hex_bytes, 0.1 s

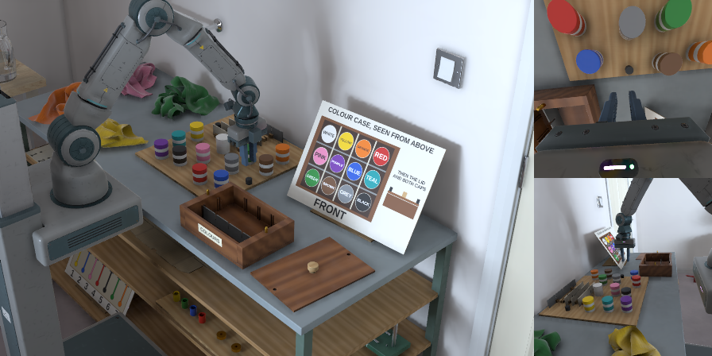R -51 1214 2062, 4 100 3, 74 -5 67, 20. Base. Camera 2108, 0 53 85, 100 0 0

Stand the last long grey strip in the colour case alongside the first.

8C58E180C7F07FB80ED0F800800800
